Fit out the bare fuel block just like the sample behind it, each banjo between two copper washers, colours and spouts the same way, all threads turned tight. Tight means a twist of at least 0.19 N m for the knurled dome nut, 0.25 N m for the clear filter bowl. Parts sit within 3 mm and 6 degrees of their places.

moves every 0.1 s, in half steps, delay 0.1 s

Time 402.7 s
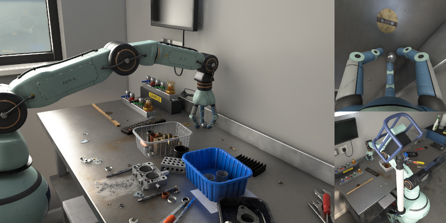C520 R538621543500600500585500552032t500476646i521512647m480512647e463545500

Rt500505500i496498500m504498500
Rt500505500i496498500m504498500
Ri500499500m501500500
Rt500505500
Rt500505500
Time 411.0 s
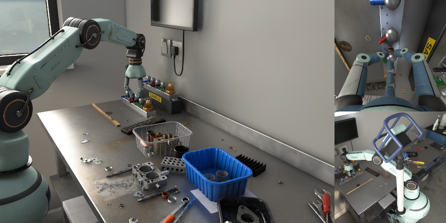C520 R464609603500600500600500494017t500487645i516509646m484509647e427529526

R502500502502616500500
R502502502500616502500
R502502504500616502500
R502502502500620500500
R504500500500618500500
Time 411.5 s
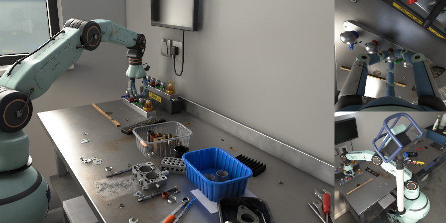C520 R464609604500600500538500408017t500487645i515509646m484509647e427530527

R504500500500608500500
R502500500500568500500
R502498500500524500500
hold
R500500500
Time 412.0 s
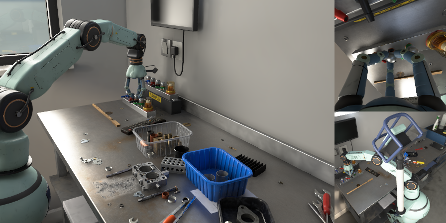C520 R465609604500600500475500403017t500487645i515509646m483509647e427530527

Rt500505498i489496495m513496494
R498500498t500502499i496498498m505499498
R499500494500490500500t500499500i501500500m499500500
R498500496500448500500t500497500i503502500m497501500
R500500498500406500500t500496500i503503500m496502500
